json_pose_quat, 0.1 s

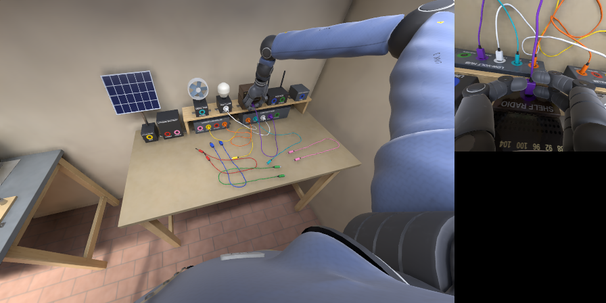R 901 -401 1013, 25 0 -97, -9 100 -2, 8, tips 0 -17 159, 15 12 159, -15 16 161. Base. Head -15 49. Camera 130 -28 1562, 63 -17 -76, -26 -97 0
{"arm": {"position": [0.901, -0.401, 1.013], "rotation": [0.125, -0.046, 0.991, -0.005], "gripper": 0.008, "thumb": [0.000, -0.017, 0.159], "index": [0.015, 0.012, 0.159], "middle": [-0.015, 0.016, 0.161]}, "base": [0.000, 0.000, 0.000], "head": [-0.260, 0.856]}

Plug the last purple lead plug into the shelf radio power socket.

{"arm": {"position": [0.912, -0.401, 1.014], "rotation": [0.126, -0.045, 0.991, -0.005], "gripper": 0.000, "thumb": [0.000, 0.009, 0.140], "index": [0.015, -0.007, 0.147], "middle": [-0.015, -0.009, 0.147]}}
